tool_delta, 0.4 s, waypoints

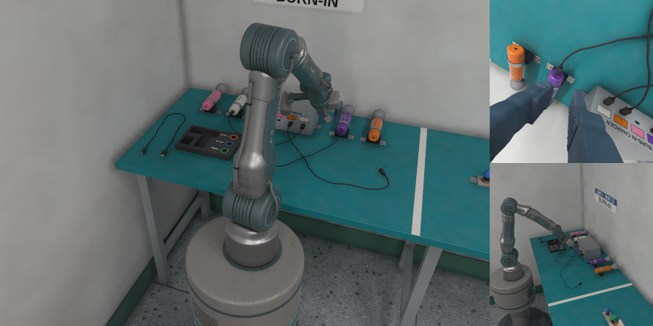R 280 799 1299, 30 81 51, -95 22 20, 26. Base. Camera 1724, -1 61 79, 100 1 0

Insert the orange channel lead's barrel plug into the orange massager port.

R579361507502522470500 B500500500
